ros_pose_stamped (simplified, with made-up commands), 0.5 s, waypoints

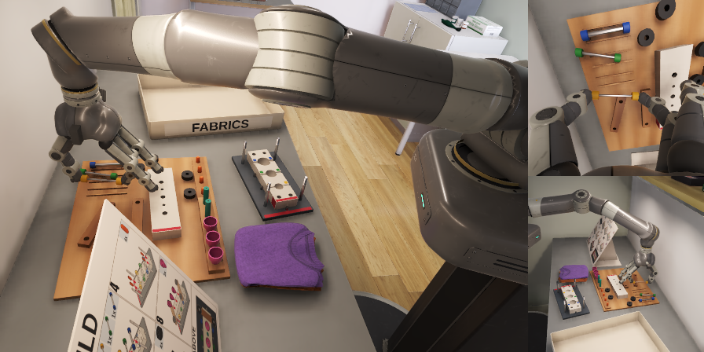R 771 63 72, -3 -2 -100, -96 -26 4, 78, tips 0 -53 176, 30 111 168, 0 49 178, -30 110 168. Camera 367 574 588, 10 -77 -62, -96 -23 14
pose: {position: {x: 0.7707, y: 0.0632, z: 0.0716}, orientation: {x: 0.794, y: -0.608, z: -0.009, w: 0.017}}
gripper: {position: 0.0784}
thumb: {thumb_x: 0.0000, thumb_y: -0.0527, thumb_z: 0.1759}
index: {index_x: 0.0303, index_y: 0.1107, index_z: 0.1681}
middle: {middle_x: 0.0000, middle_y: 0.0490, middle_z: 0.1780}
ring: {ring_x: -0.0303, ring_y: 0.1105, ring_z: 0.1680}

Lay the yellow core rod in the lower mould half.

pose: {position: {x: 0.6682, y: 0.0197, z: 0.1221}, orientation: {x: 0.822, y: -0.569, z: -0.008, w: 0.018}}
gripper: {position: 0.0637}
thumb: {thumb_x: 0.0000, thumb_y: -0.0395, thumb_z: 0.1749}
index: {index_x: 0.0303, index_y: 0.0997, index_z: 0.1747}
middle: {middle_x: 0.0000, middle_y: 0.0290, middle_z: 0.1750}
ring: {ring_x: -0.0303, ring_y: 0.0976, ring_z: 0.1749}
